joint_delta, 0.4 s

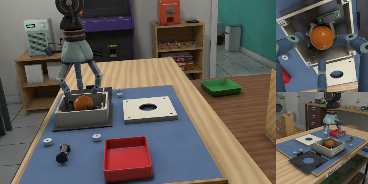R joints -4 20 106 0 46 -38, 453 33 102, -1 0 -100, 74 67 0, 66, tips 0 -46 147, 33 19 146, -34 20 146. Torso joints 256. Base. Camera 583 -799 388, 4 94 -35, 100 -7 -6

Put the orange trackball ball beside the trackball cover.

R500513505499480500504t500502500i504502500m496502500 B500500500
